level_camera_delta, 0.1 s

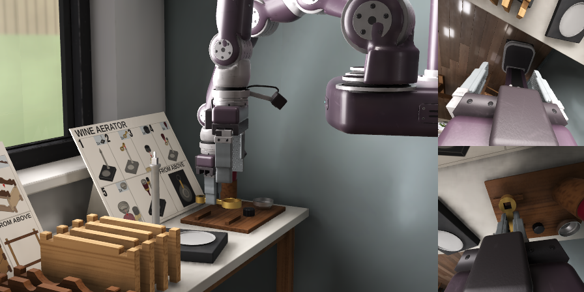R -14 416 1609, 0 100 0, 45 0 89, 13. L 22 242 1146, 0 100 0, 24 0 97, 94. Base. Camera 481, 0 17 99, 100 0 0

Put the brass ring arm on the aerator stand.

R486462473500495500487 L500500500500500500500 B500500500
